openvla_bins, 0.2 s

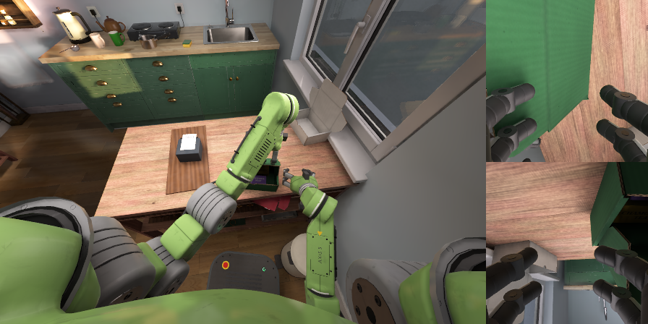R 223 54 689, 5 -28 96, -100 -3 4, 52, tips 19 -34 146, 18 33 147, -18 33 147, -18 -33 147. L 102 -41 657, 2 39 92, 10 -92 38, 60, tips 19 38 147, 18 -38 147, -18 -38 146, -18 38 147. Base. Camera 1533, 0 -57 -82

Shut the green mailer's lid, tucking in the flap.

132 125 133 108 123 110 121 128 128 128 128 128 128 128 128 128 128 128 128 128 128 128 128 128 128 121 128 128 128 128 128 128 128 128 128 128 128 128 128 128 128
